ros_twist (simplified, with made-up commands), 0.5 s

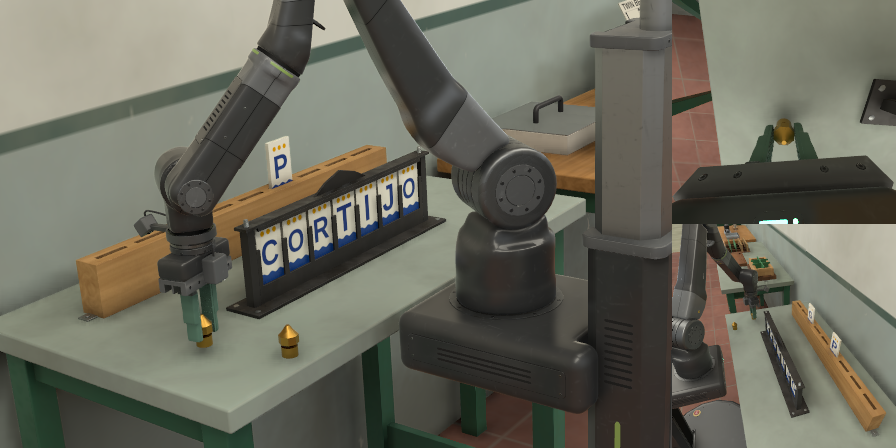R 370 319 38, 0 0 -100, 17 -99 0, 28. Base. Camera -732 1320 671, 61 -73 -32, -78 -62 -7

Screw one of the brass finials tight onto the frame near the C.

twist: {linear: {x: 0.026, y: -0.091, z: 0.187}, angular: {x: 0.00, y: 0.00, z: 0.10}}
gripper: {position: 0.000}
cmd_vel: {linear: {x: 0.000, y: 0.000}, angular: {z: 0.000}}
